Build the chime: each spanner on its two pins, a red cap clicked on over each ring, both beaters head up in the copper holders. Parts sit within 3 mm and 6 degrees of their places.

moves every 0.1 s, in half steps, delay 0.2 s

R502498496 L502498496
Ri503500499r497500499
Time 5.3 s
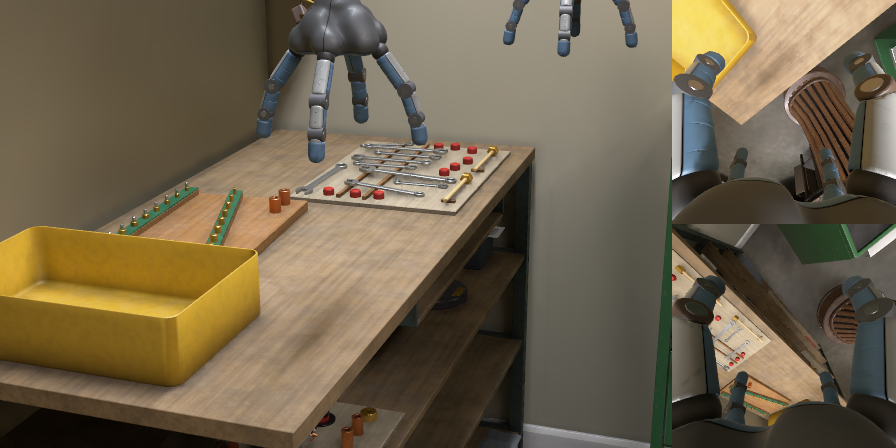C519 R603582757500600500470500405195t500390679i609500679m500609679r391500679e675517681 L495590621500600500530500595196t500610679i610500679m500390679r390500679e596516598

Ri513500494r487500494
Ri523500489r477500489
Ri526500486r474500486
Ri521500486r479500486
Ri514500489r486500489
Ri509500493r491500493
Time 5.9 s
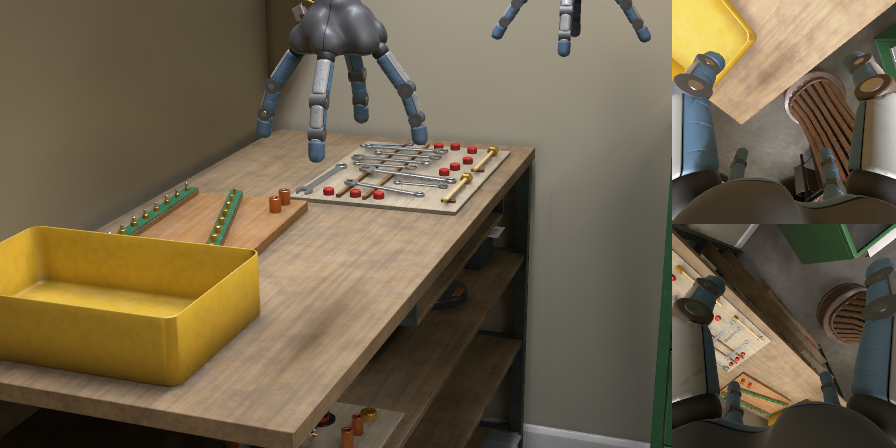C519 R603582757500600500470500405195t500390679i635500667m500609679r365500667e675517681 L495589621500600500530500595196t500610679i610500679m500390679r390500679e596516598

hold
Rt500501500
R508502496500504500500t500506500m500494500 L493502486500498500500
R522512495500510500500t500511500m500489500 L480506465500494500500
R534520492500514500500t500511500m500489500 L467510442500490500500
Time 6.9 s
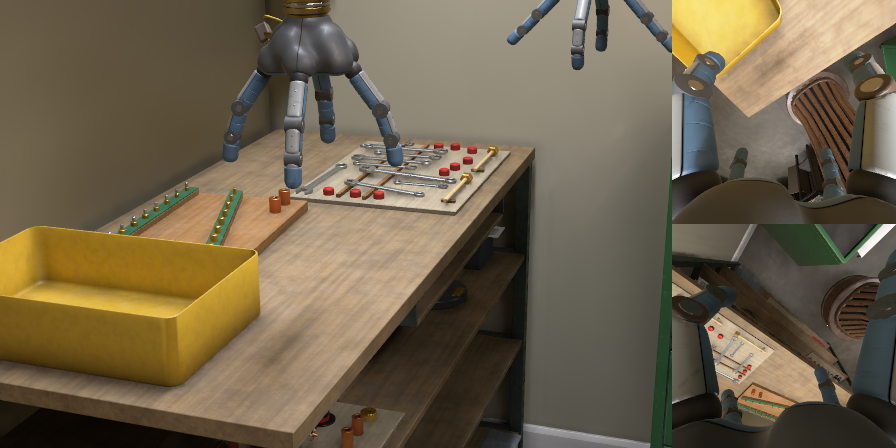C519 R614589755500600500454500411165t500407679i645500659m500591679r355500659e677520673 L484593602500600500519500598196t500610679i610500679m500390679r390500679e588520597

R557536489500524500500t500508500m500489500 L463516406500488502500
R557536489500526500500t500508500m500489500 L467516402500488502500
R559534489500526500500t500508500m500489500 L471516398500488500500
R557534489500526500500t500508500m500489500 L477516399498486500500
R555534489502524498500t500508500m500488500 L481516399498486502500
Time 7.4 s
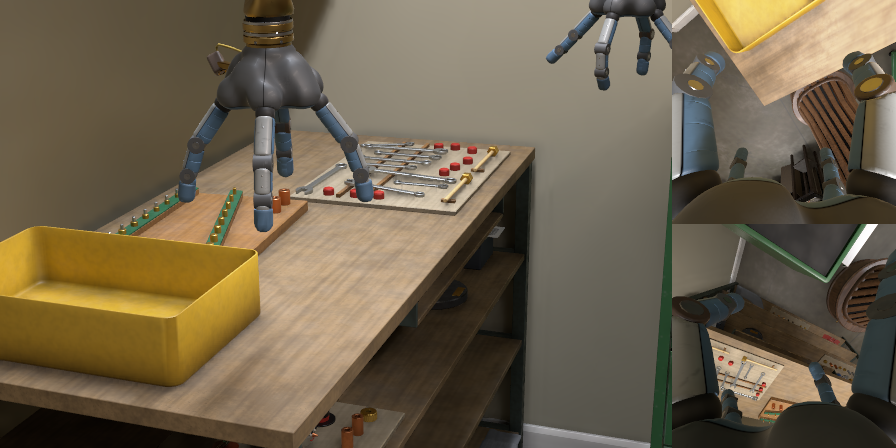C519 R629600753499600500434499425137t500418679i645500659m500574679r355500659e678525662 L473598577500600501508499600196t500610679i610500679m500390679r390500679e576526593

R557534491502524498500t500508500m500488500 L485514399500490502500
R555534491500524500500t500508500m500488500e491516478 L489514397500490500500e470526470
R551532491500524500500t500511500m500487500 L495516396500488500500e470526468
R547528490500520498500t500512500m500487500 L497516398500488500500e472522470
R542524492500518498500t500512500m500487500 L499514406500488500500e471520472
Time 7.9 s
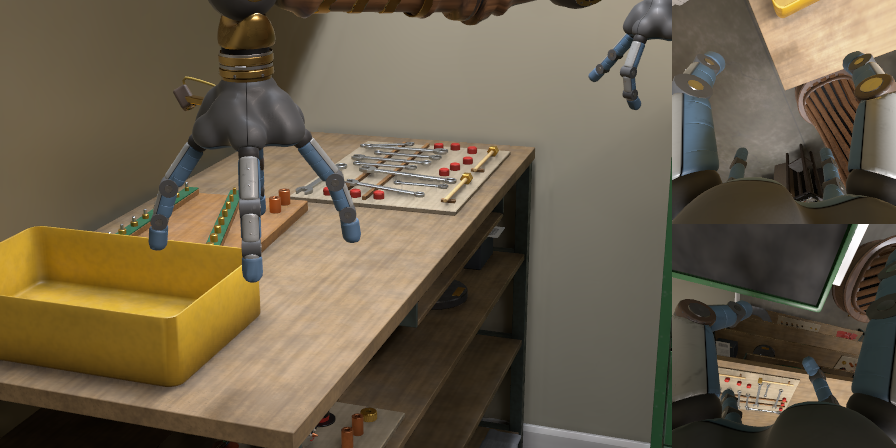C519 R644610751499600500418499443106t500431679i645500659m500557679r355500659e678528653 L469603549500600500496500600196t500610679i610500679m500390679r390500679e566532586

R534520494500516500500t500513500m500487500 L500512416498488500500e477518475
R526516493502512500500t500513499m500487499 L502508432500492500500
R520512495502508500500t500513499m500486499 L503506450500494500500
R516508495500506500500t500513500m500487500 L502506468
R512504497t500512500m500488500 L501502482
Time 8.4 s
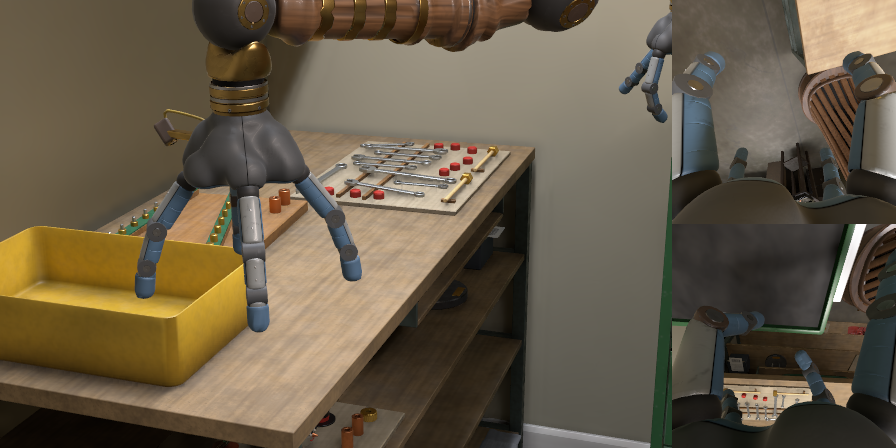C519 R653616750499600500410500456066t500451679i645500659m500537679r355500659e676531649 L468606526501600501486499599196t500610679i610500679m500390679r390500679e558538578

R504500498500502498500t500512500m500489500 L502500492
R502498498t500512500m500494500
Rt500512500m500495499
Rt500511500 L500500496500498500500
Rt500505497i499500500m500489495r501500500
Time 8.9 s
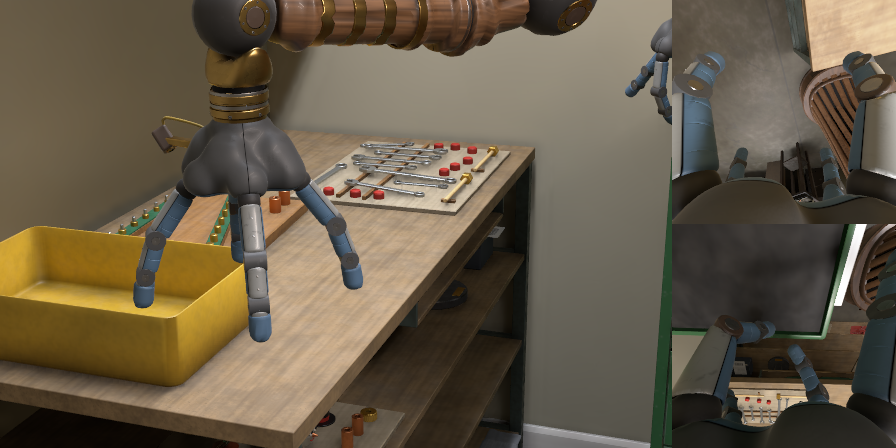C519 R655617750500600500409500458031t500471679i645500659m500522679r355500659e676531649 L468607523500600500485500599196t500610679i610500679m500390679r390500679e556538577

Rt500502500i501500499m500499500r499500499
R502496494t500503499m500497499
Rt500509497i501500499m500491495r499500499
Rt500501501i503500497m500503502r497500497
Ri504500496m500506503r496500496
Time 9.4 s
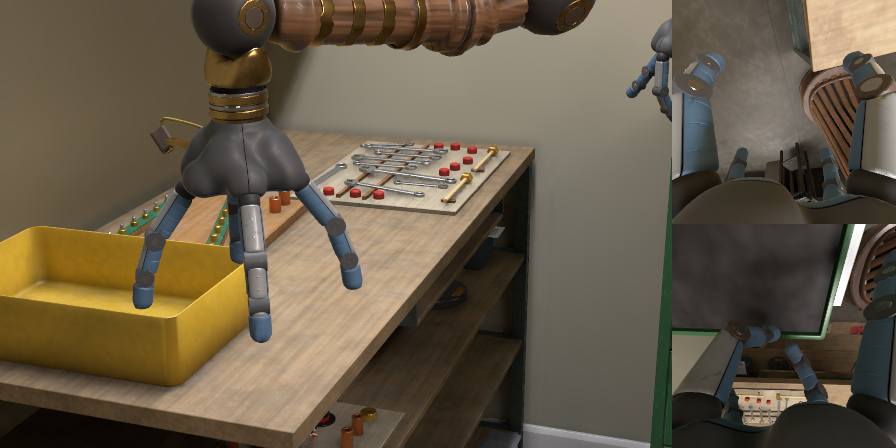C519 R655617749500600500409500458016t500480678i643500660m500516677r357500660e676531648 L468607523500600500485500599196t500610679i610500679m500390679r390500679e556538577

Ri505500496r495500496
hold
B499496505
B499489513
B498481522
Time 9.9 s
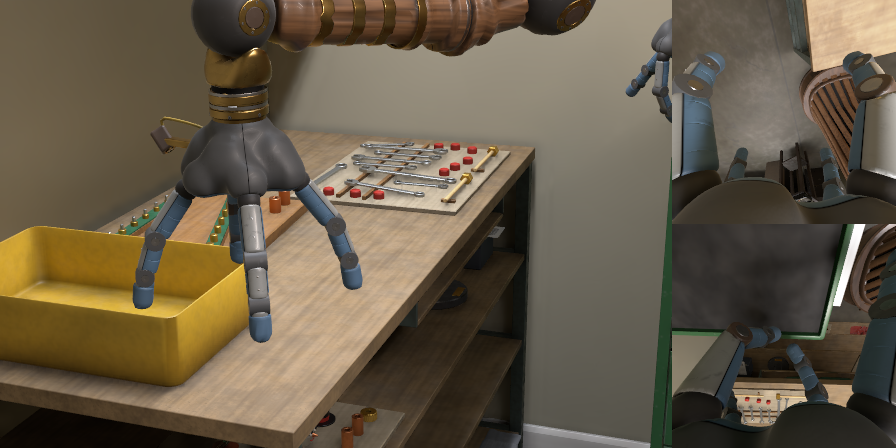C519 R655617749500600500409500458020t500480679i645500658m500519679r355500658e676531648 L468607523500600500484500599196t500610679i610500679m500390679r390500679e556538577

B497475530
B496469538
B496463545
L502498500 B496458551
B496454556
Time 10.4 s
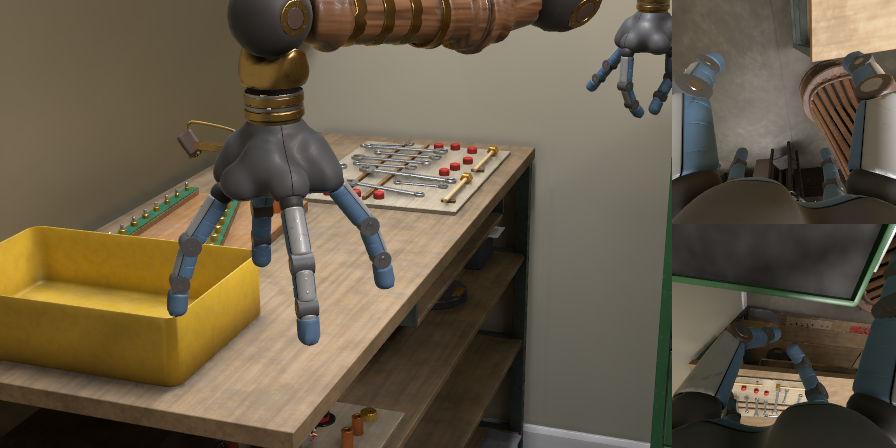C519 R640617766500600500414500448020t500480679i646500657m500520679r354500657e673531665 L479607520501600500474500596196t500610679i610500679m500390679r390500679e560538582

B496450560
B496448563
B496447565
B495446566
B495446566
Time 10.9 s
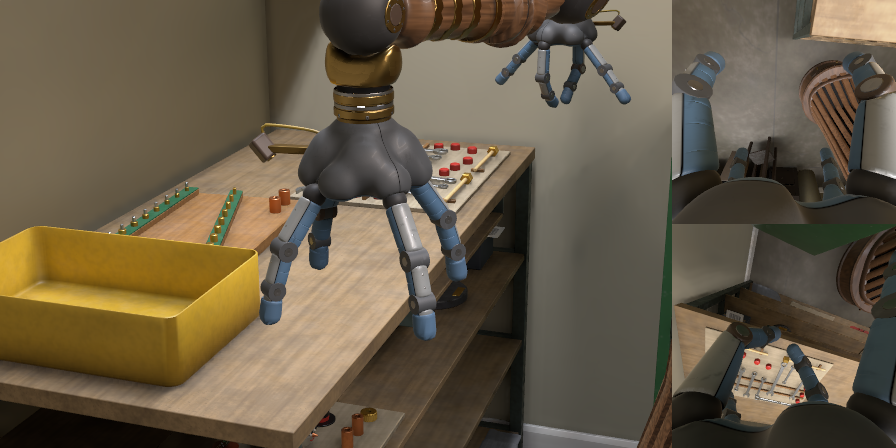C519 R602617794500600500428500430020t500480679i646500657m500520679r354500657e658531702 L502606518500600500452500588196t500610679i610500679m500390679r390500679e566538597

B496448564
B496450560
B495453556
B496458552
B497463546
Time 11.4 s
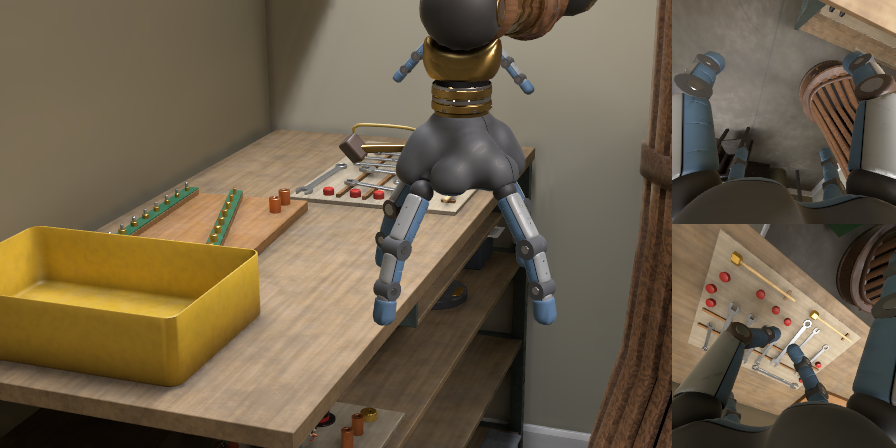C519 R557617814500600500447500415020t500480679i646500657m500520679r354500657e633531738 L526607522500600500433500574196t500610679i610500679m500390679r390500679e569538613

B497468539
B497474532
B497481524
B498488515
R504496498500500502500
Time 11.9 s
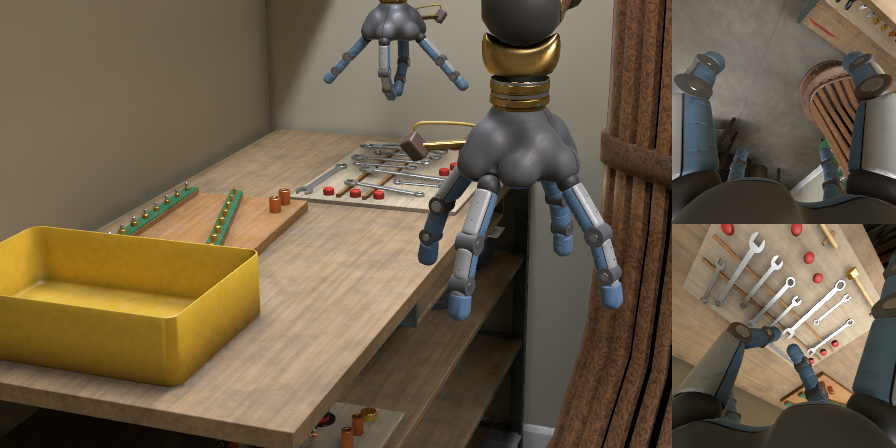C519 R525617820500600500461500408020t500480679i646500657m500520679r354500657e611531758 L540607527500600500422500563196t500610679i610500679m500390679r390500679e569538625

hold
hold
hold
hold
hold
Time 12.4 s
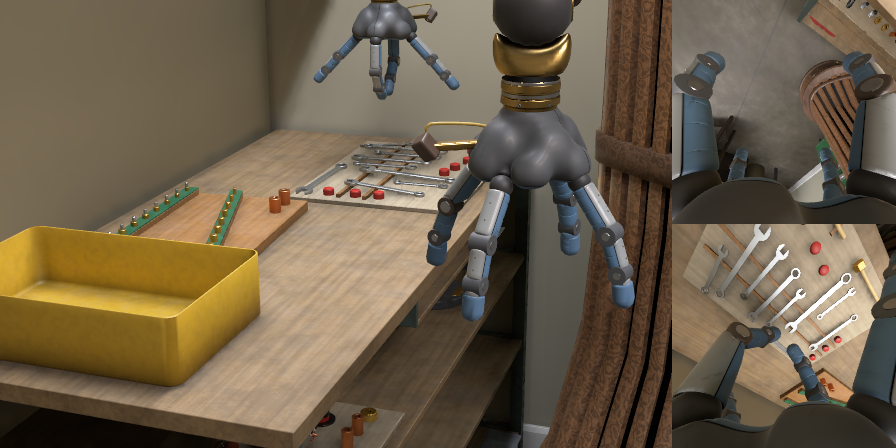C519 R522616820500600500463500407020t500480679i646500657m500520679r354500657e607531761 L542607527500600501421500561196t500610679i610500679m500390679r390500679e568538626

hold
hold
hold
hold
R502504498e498506502 L502506498e500506502
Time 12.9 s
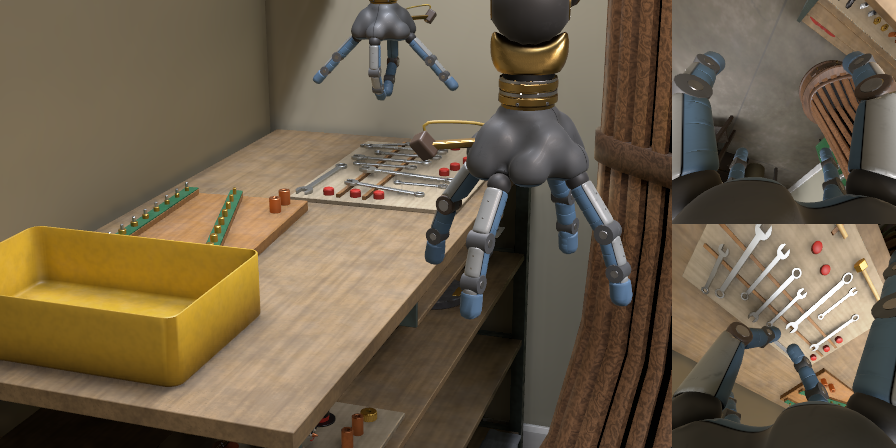C519 R522617820500600500463500407020t500480679i646500657m500520679r354500657e607531761 L541607528500600500421500561196t500610679i610500679m500390679r390500679e568538627

R502518500e496520502 L502518500e500518504
R502534500e498534502 L502532500e500532504
R502544500e498540502 L502544500e500540502
R502548498e496542500 L502550500e502542502
R502546498e496542500 L504548498e502540502
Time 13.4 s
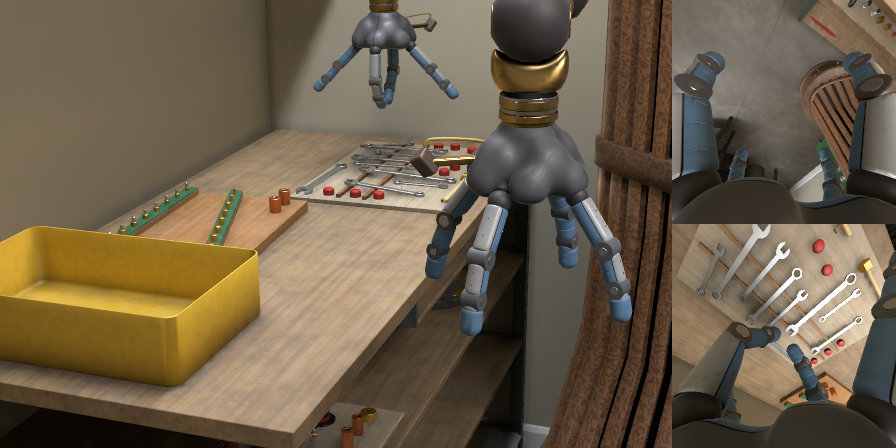C519 R522623820500600500463500407020t500480679i646500657m500520679r354500657e607535761 L541612527500600500421500561196t500610679i610500679m500390679r390500679e568542627

R502540498e498540502 L504542498e500540502
R504536498e500540502 L502538498e500540502
R504538500e498540502 L502538498e500540502
R502536500e498540502 L502538498e500540502
R502536500e498540502 L502538498e500540502
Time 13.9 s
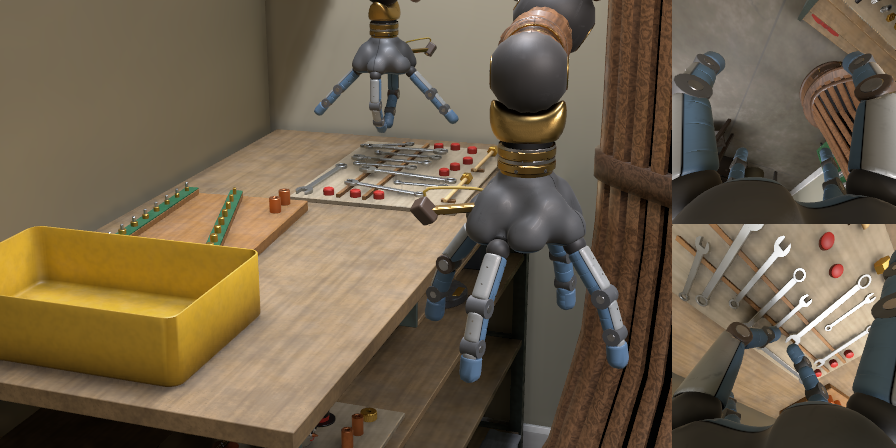C519 R522635820500600500463500407020t500480679i646500657m500520679r354500657e607546761 L541625527500600501421500561196t500610679i610500679m500390679r390500679e569554627

R502538500e498540502 L502540498e500540502
R502536498e498540502 L504538500e500540502
R502526498e502538502 L504528500e500538504
R504512498e502524502 L502512498e498524502
hold
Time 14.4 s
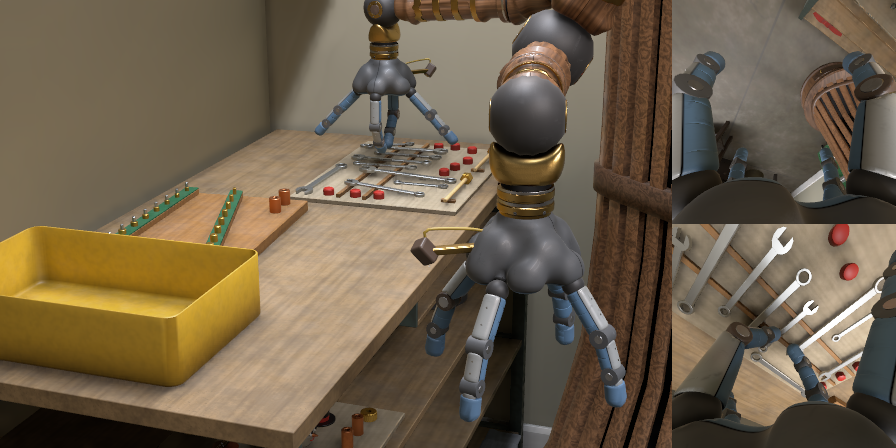C519 R522646820500600500463500407020t500480679i646500657m500520679r354500657e606558761 L541636528500600500421500561196t500610679i610500679m500390679r390500679e569565627

L502500500
hold
hold
R506520496
R508536494500502500500
R508534496
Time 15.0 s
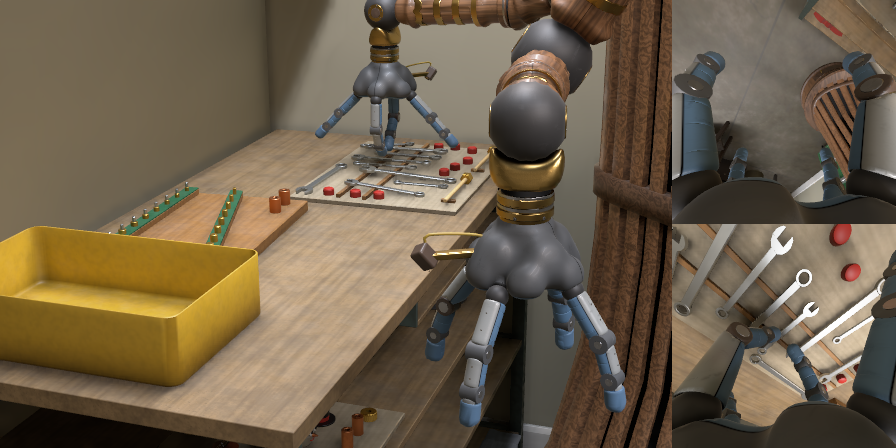C519 R522647820500600500463500407020t500480679i646500657m500520679r354500657e607561761 L541636527500600500421500561196t500610679i610500679m500390679r390500679e568568627

R506526498
R504520498
R502516496
R502508498
hold
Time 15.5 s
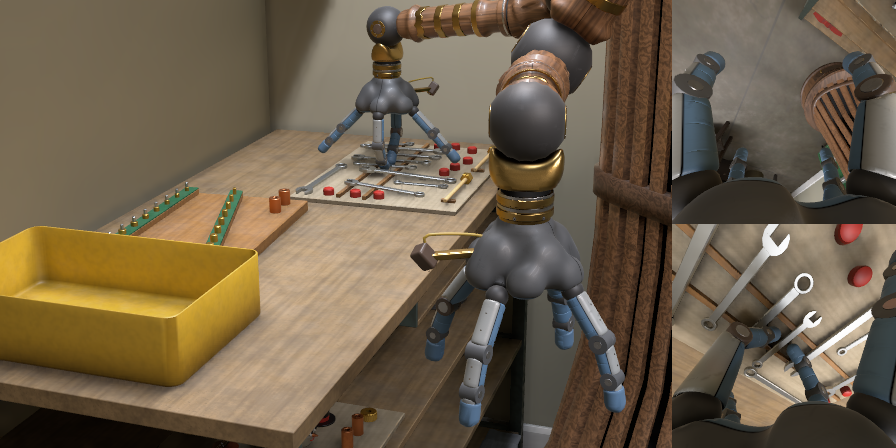C519 R523655819500600500462500408020t500480679i646500657m500520679r354500657e606562759 L541637527500600500421500561196t500610679i610500679m500390679r390500679e568568627

hold
hold
R502500498
R502498498
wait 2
Rt500503500m500497500
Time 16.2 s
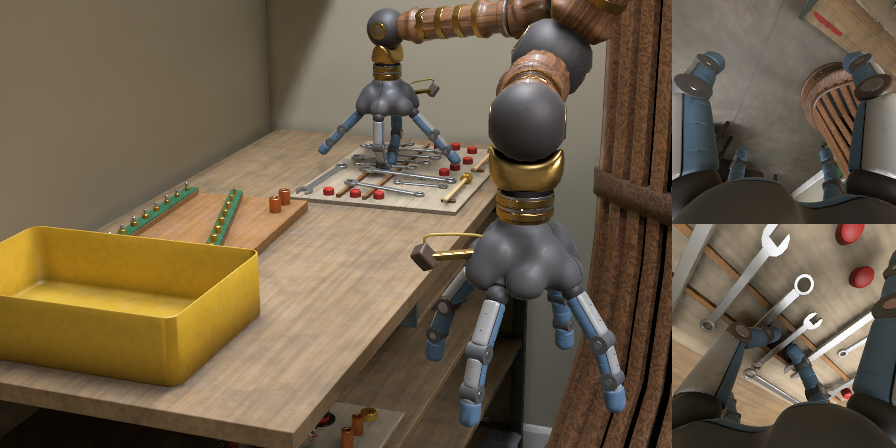C519 R523656820500600500462500408020t500480679i646500657m500520679r354500657e606563759 L541637528500600500421500561196t500610679i610500679m500390679r390500679e568568627

R502498498t500505500m500495500
Rt500506500m500494500
Rt500505500m500494500
Rt500506500m500494500
Rt500506499m500493499
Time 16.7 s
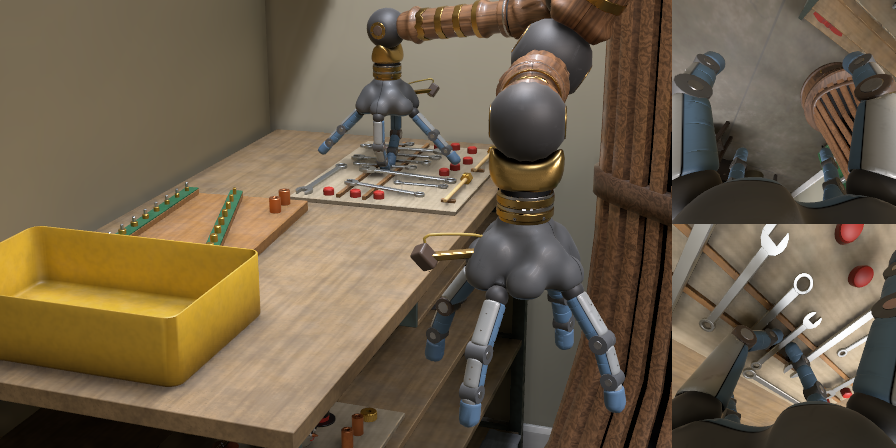C519 R523656819500600500462500407011t500485679i646500657m500516680r354500657e606563759 L541637527500600500421500561196t500610679i610500679m500390679r390500679e568568627

Rt500503498m500494497r501500500
Rt500507495i496500503m500487492r504500503
Rt500512491i493500506m500479486r508500506
Rt500515491i492500506m500479486r508500506
Ri492500506r508500506
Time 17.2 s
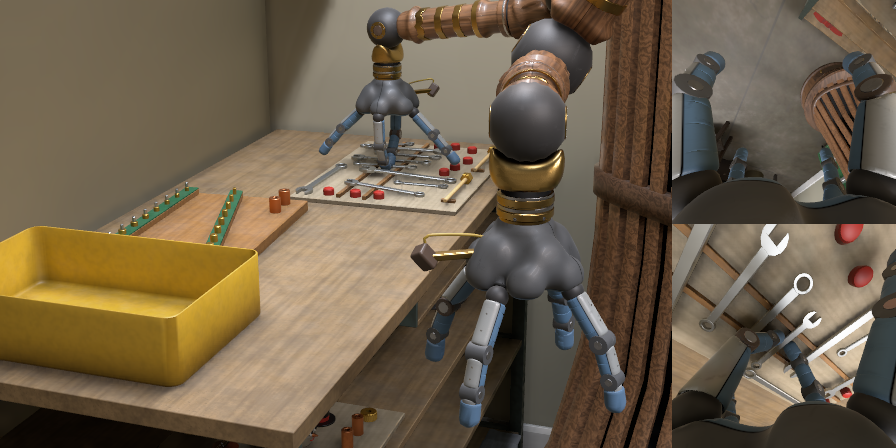C519 R523656819500600500462500408005t500488679i644500659m500512679r356500659e606562759 L541637527500600500421500561196t500610679i610500679m500390679r390500679e568568627

Ri492500506r508500506
Ri492500505r508500505
Ri492500505r508500505
Ri492500505r508500505
Ri492500505r507500504
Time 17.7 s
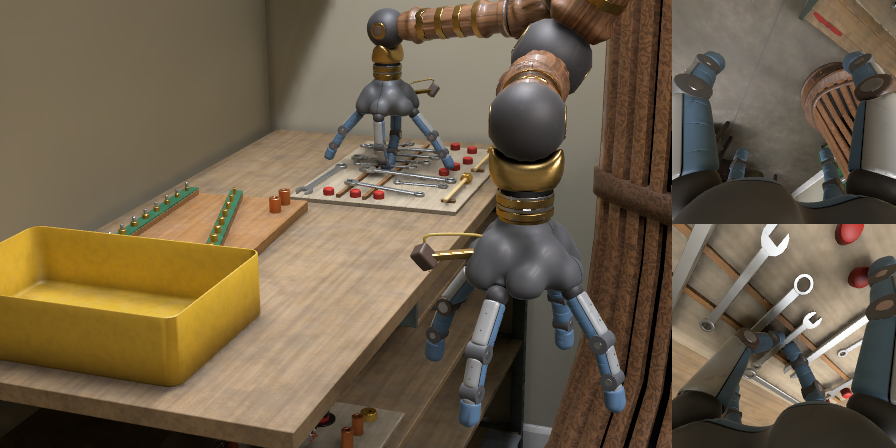C519 R523656819500600500462500408004t500488679i632500668m500512679r369500668e606563759 L541637527500600500421500561196t500610679i610500679m500390679r390500679e568568627

Ri492500505r507500504
R500494498i492500505r507500504
R500476498i491500505r506500503
R494458494i492500504r506500503
R475452477e496502500
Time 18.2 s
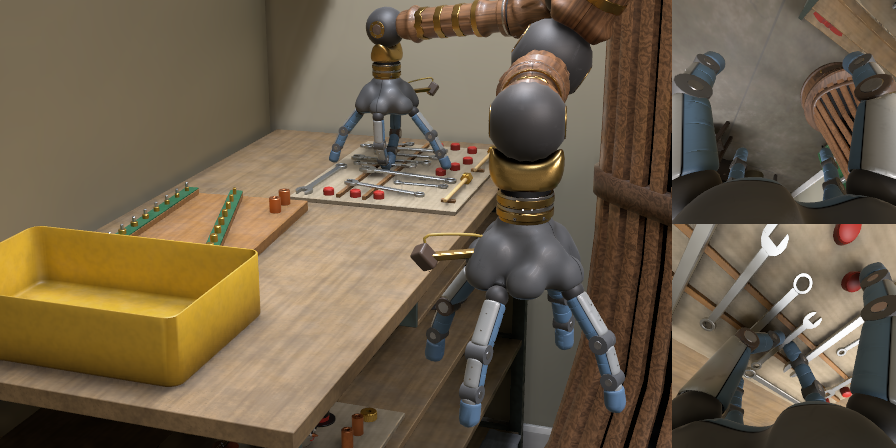C519 R523654819500600500462500407004t500488679i624500673m500512679r380500675e606562760 L541637527500600500421500561196t500610679i610500679m500390679r390500679e568568627

R450456457i495500502e480510499
R433464444e468512502
R425468438500498500500e462512504
R423470436e456512506
R423472436500498500500e452512505
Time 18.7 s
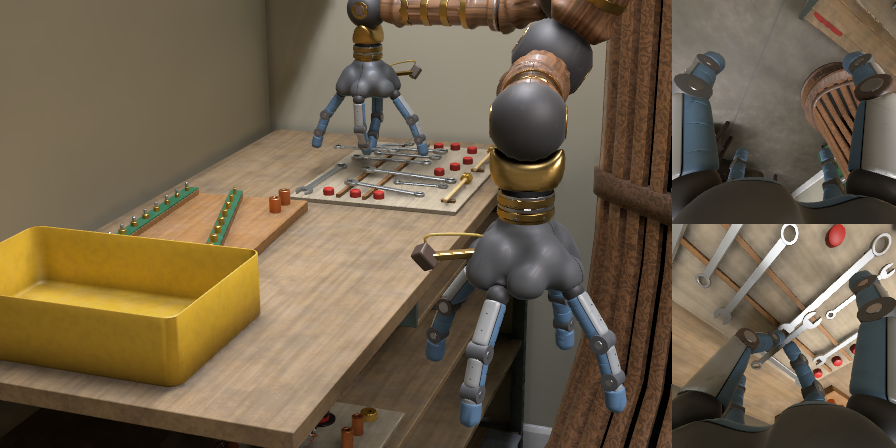C519 R511643809500600500462500407004t500488679i616500677m500512679r384500677e603563760 L541637527500600500421500561196t500610679i610500679m500390679r390500679e568568627

R423472436e448514505
R423474436500498500500e444512505
R421478434e440512505
R421482434500498502500e436510503
R421490434e434510501
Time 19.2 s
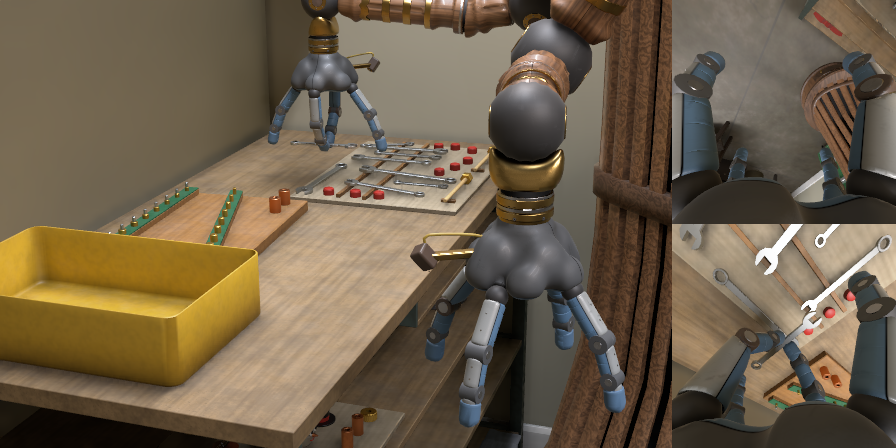C519 R489636791500600500464501407004t500488679i615500677m500512679r384500677e590567761 L541637527500600500421500561196t500610679i610500679m500390679r390500679e568568627

R421496434500498500500e430510498
R421500434e428508498
R421504434500498502500e428504496
R421506434e428502494
R423506434500498502500e426500494
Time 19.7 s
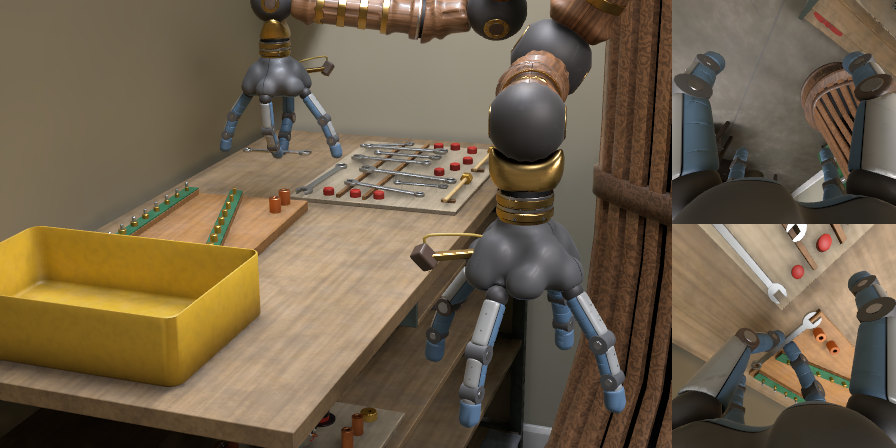C519 R466635773501600500465501406004t500488679i615500677m500512679r384500677e571569761 L541637527500600500421500561196t500610679i610500679m500390679r390500679e568568627

R423506434500496502500e424496494
R421508436e422492494
R425508438e424490492
R431508442500498504500e428488490
R442510453e440490491
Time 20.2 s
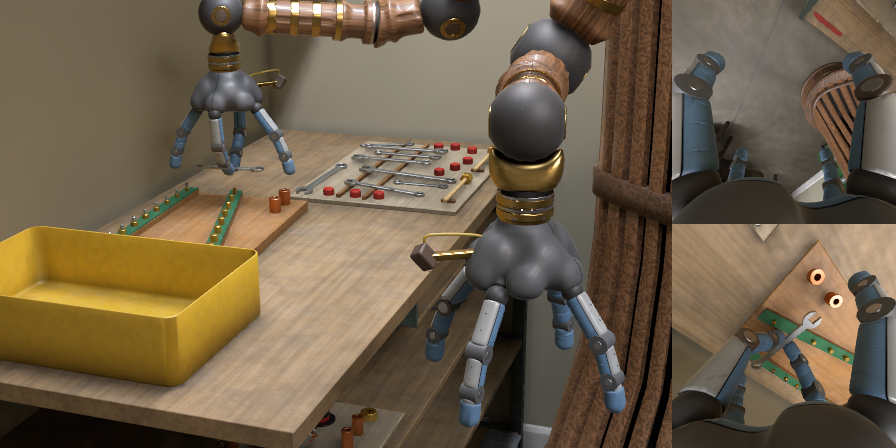C519 R444638755501600500467500406004t500488679i615500677m500512679r384500677e550568760 L541637527500600500421500561196t500610679i610500679m500390679r390500679e568568627

R458512464e452492489
R475514479e470496490
R490514491
R500508498
hold
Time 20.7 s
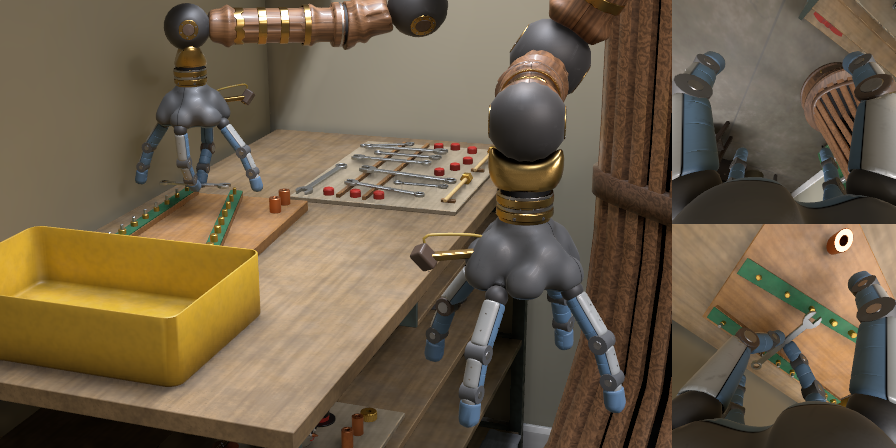C519 R431641745500600500468500405004t500488679i615500677m500512679r384500677e535566757 L541637527500600500421500561196t500610679i610500679m500390679r390500679e568568627

hold
hold
hold
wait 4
R506512494
R510524493
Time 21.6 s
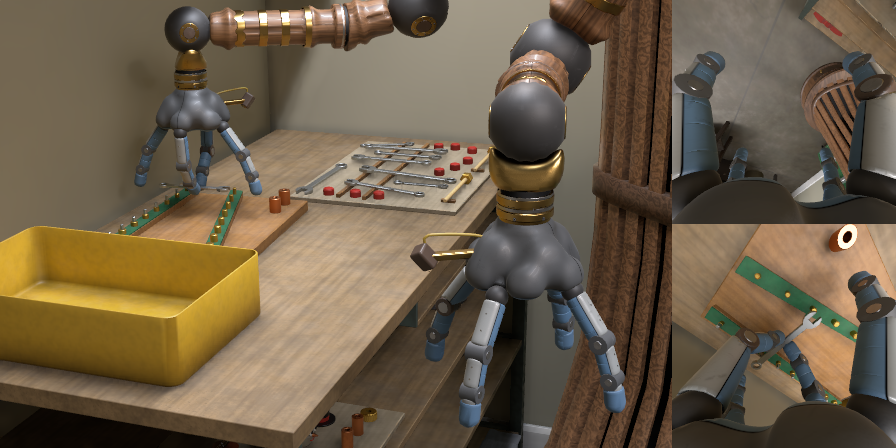C519 R431643745499600500468500405004t500488679i615500677m500512679r384500677e535566756 L541637527500600500421500561196t500610679i610500679m500390679r390500679e568568627

R508526494
R504520498
R504516500
R502514500
hold
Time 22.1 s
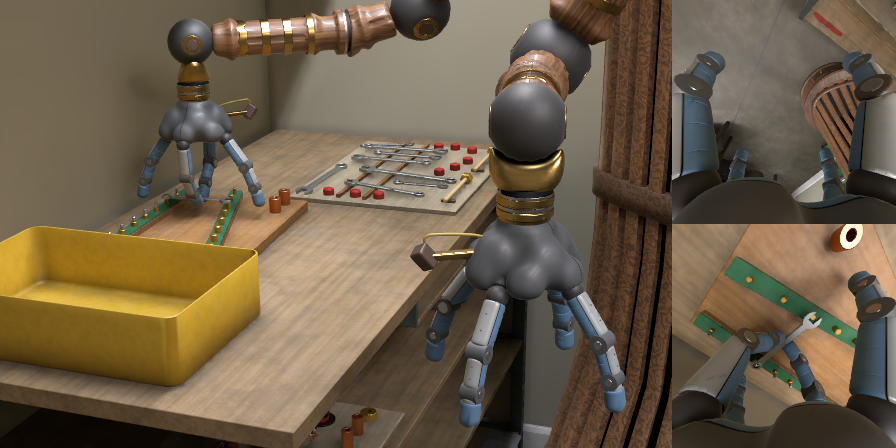C519 R432649744500600500468500405004t500488679i615500677m500512679r384500677e536567755 L541637527500600500421500561196t500610679i610500679m500390679r390500679e568568627

R504500498
hold
hold
R502498500t500511494m500485491
R502500500t500504498m500495497
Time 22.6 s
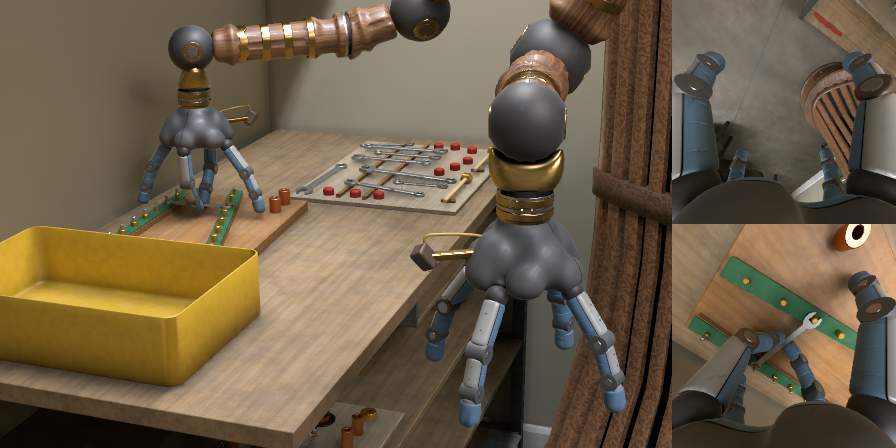C519 R432651744499600500468500405004t500488679i615500677m500512679r384500677e536568755 L541637527500600500421500561196t500610679i610500679m500390679r390500679e568568627

Rt500499500m500501500
Rt500499500m500501500
Rt500498500m500501500
R504494498t500498499m500502499
R504474500t500494499i506500497m500506499r494500497
R510454507t500493500i516500491m500507500r484500491e508498508
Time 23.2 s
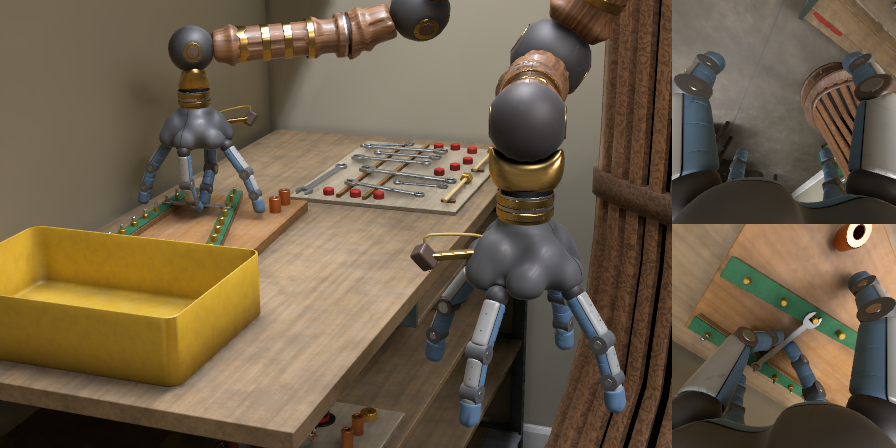C519 R432651744500600500468500405009t500486679i615500677m500515680r384500677e535568755 L541637527500600500421500561196t500610679i610500679m500390679r390500679e568568627

R535454528t500495500i517500491m500505500r483500491e532504510
R559468551500502500500i516500490r484500490e555508513
R575478566i513500491r487500491e567508514
R580484572500502498500i512500491r488500491e569508514
R582486574i509500493r491500493e569504512
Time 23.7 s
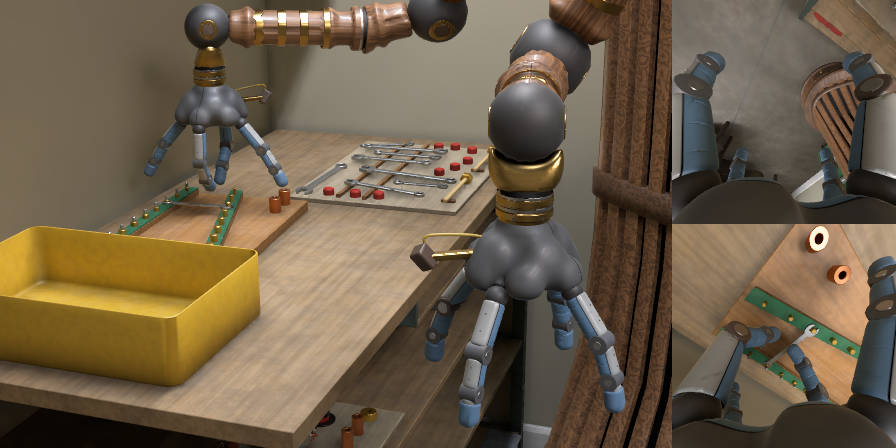C519 R440642752499600500467500406022t500479678i634500666m500521679r365500666e544569757 L541637527500600501421500561196t500610679i610500679m500390679r390500679e568568627

R582488574500504498500e567500512
R584488573e565498511
R584490575500502496500i501500499r499500499e563496511
R584492575500502498500i501500499r499500499e559492511
R582494574498504498500e559490511
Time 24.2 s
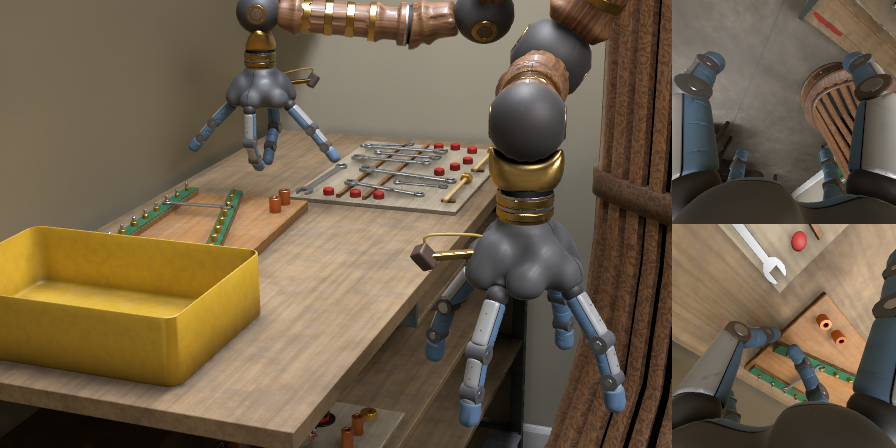C519 R463639773499600500465500406022t500479678i645500658m500521679r355500658e565570759 L541637527500600500421500561196t500610679i610500679m500390679r390500679e568568627

R582496574e556488511
R582498574500502498500e554486509
R582500574500502498500e552484509
R584502575500502498500e548484509
R582504574500504498500
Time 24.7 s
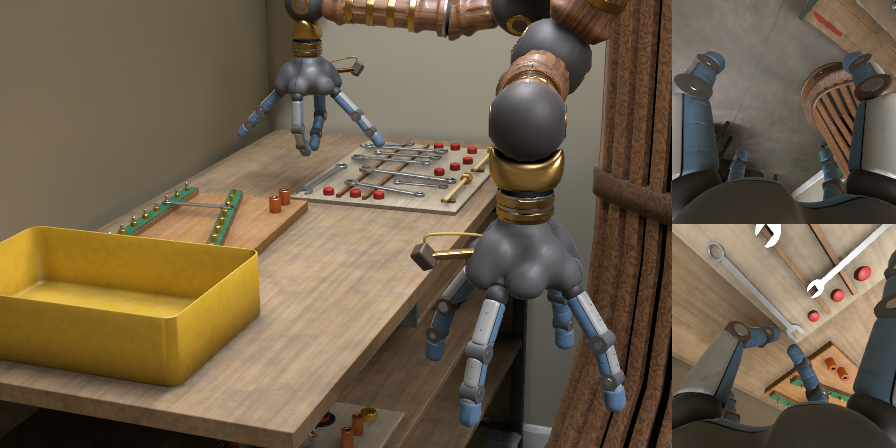C519 R485638794500600500463500407022t500479678i646500658m500521679r354500657e583568761 L541636528500600500421500561196t500610679i610500679m500390679r390500679e568568627

R582506574
R582508572500502498500
R582508572e536484508
R578508570500502500500
R575508566500504500500
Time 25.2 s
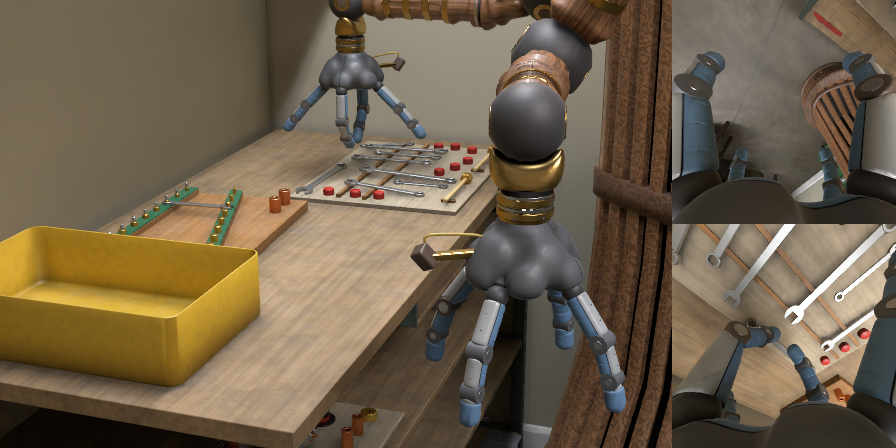C519 R507640814501600499461500408022t500479678i646500658m500521679r354500657e596563764 L541637527500600500421500561196t500610679i610500679m500390679r390500679e568568627

R563512555
R550516543
R531516526
R515516511
R506510502502502500500
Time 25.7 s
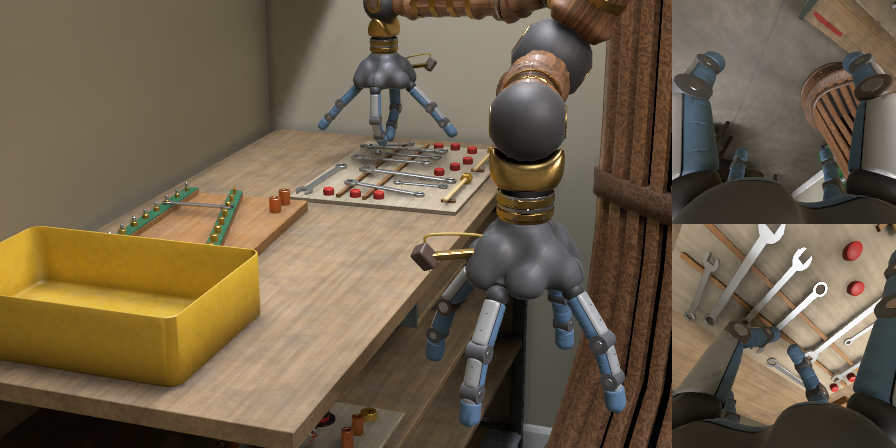C519 R524644830501600499460499409022t500479678i646500658m500521679r354500657e603559766 L541637528500600500421500561196t500610679i610500679m500390679r390500679e568568627

hold
hold
hold
hold
hold
hold
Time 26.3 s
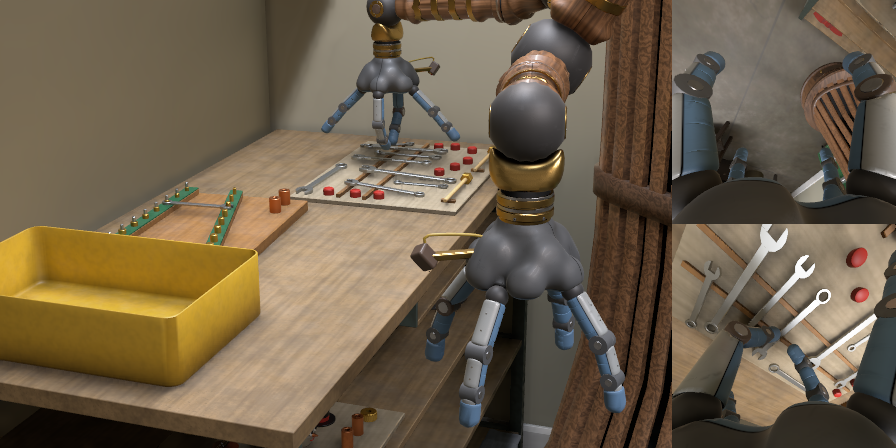C519 R525646831501600500459500409022t500479678i646500658m500521679r354500657e604559766 L541637527500600500421500561196t500610679i610500679m500390679r390500679e568568627

R500512500
R500528500500498498500
R500532500e482508499
R500528500e484510495
R502520498
R502512498
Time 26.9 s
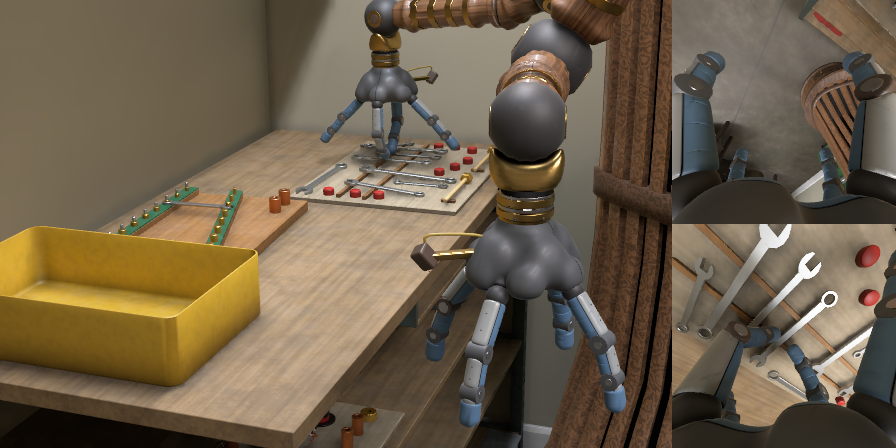C519 R524652831502600499460500409022t500479678i646500658m500521679r354500657e601560766 L541637528500600500421500561196t500610679i610500679m500390679r390500679e568568627

R502506500
hold
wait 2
R502500498t500504500m500496500
hold
Rm500495500
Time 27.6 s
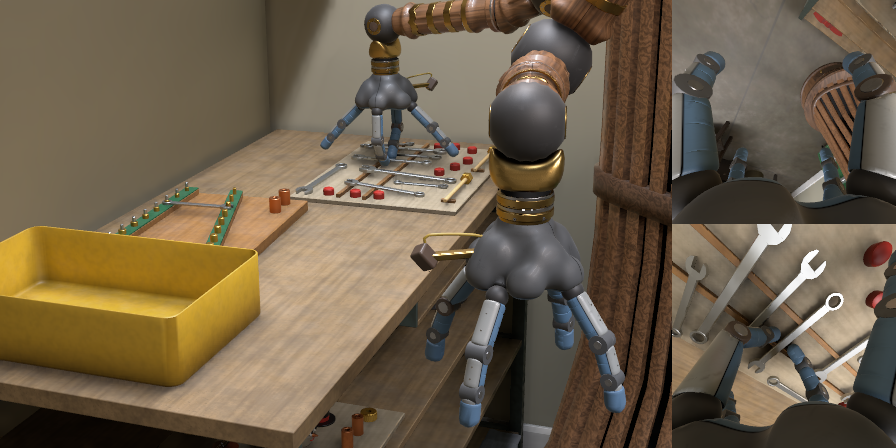C519 R524655831502600500460500409022t500479678i646500658m500521679r354500657e600561765 L541637527500600500421500561196t500610679i610500679m500390679r390500679e568568627

Rt500504500m500495500
Rm500495500
Rt500504501m500495500
Rt500499500m500499499
R502496498t500507496i497500503m500489493r503500503
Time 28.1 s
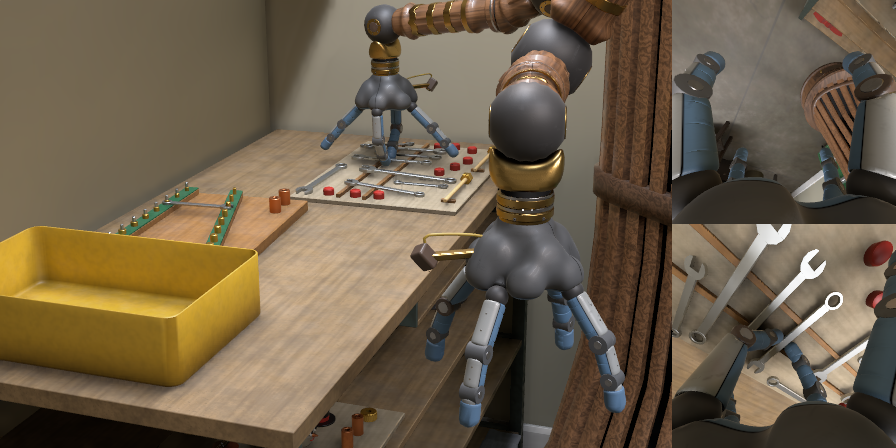C519 R524655831502600500460500409010t500485679i646500658m500515679r354500657e600561765 L541637527500600500421500561196t500610679i610500679m500390679r390500679e568568627

R502476498t500514491i492500506m500479486r507500506
R500456494500502500500t500519488m500473482r508500506
R491454483500512500500i492500506m500474483r508500506
R479464471500522500500i492500506r508500506
R468474460500530500500i492500505r508500505
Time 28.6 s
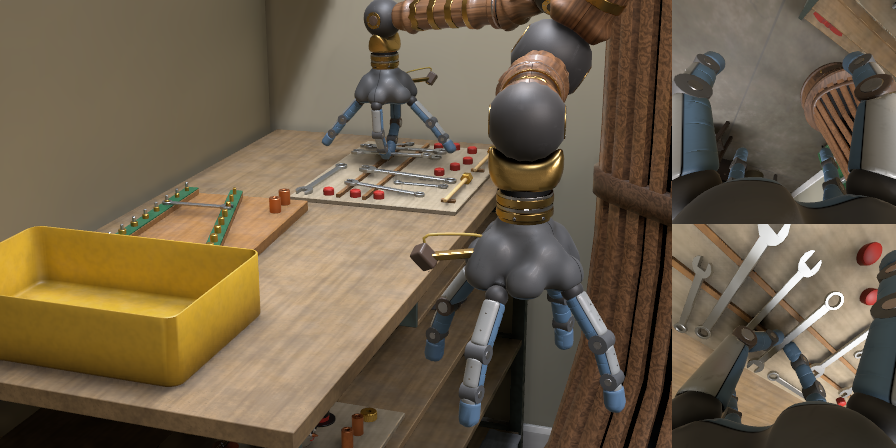C519 R524651831502600500459501409006t500487678i639500663m500512678r360500663e601560765 L541637528500600500421500561196t500610679i610500679m500390679r390500679e568568627

R462482454500534500500i492500505r508500505e477528473
R461484450500534500500i492500505m500475483r508500505e474530469
R461482448500534500500i492500505r508500505e474528471
R463482450498536500500i491500505r509500505
R463484450498536500500i491500504r508500504
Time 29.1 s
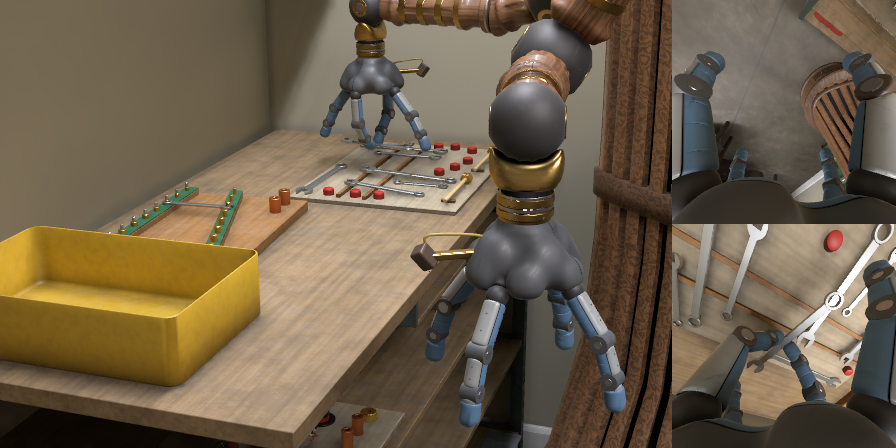C519 R515644820502600500435501424006t500487678i628500670m500512678r372500670e598566759 L541637527500600500421500561196t500610679i610500679m500390679r390500679e568568627

R463484450500534500500t500518488i493500503r507500503
R463486450500534500500
R463486450500536500500
R461486448500536500500e460526462
R459488448500534500500e458526462
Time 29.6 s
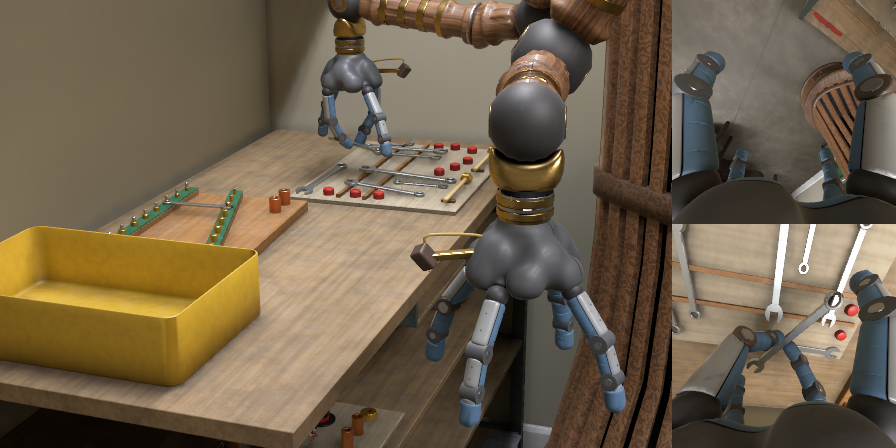C519 R504640806501600499413501450005t500487678i616500676m500512678r383500676e591573751 L541637527500600500421500561196t500610679i610500679m500390679r390500679e568568627

R461490448500534500500
R463490450500534500500
R464492452500534500500
R464494452500536500500
R464494452502536500500
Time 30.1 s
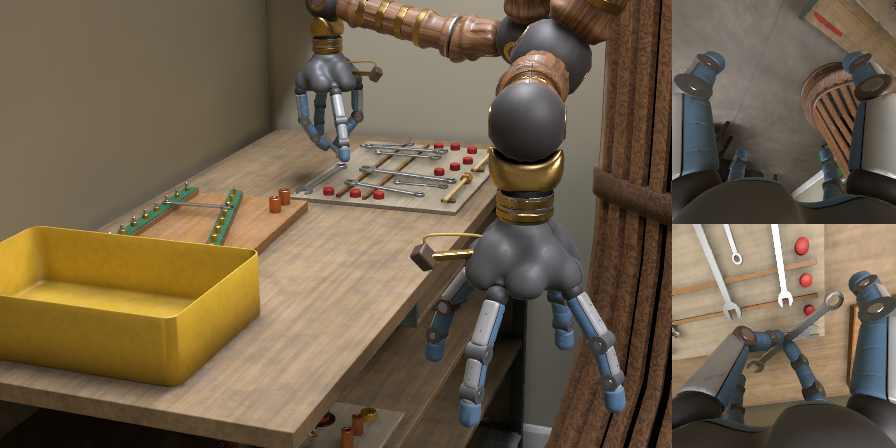C519 R493637793501600498402501480005t500487678i616500676m500512678r384500676e580580740 L541637527500600500421500561196t500610679i610500679m500390679r390500679e568568627

R464494452502534500500
R462496452500534500500
R462496452500534500500
R465496450500534500500e468508470
R465496450500534500500e469506472
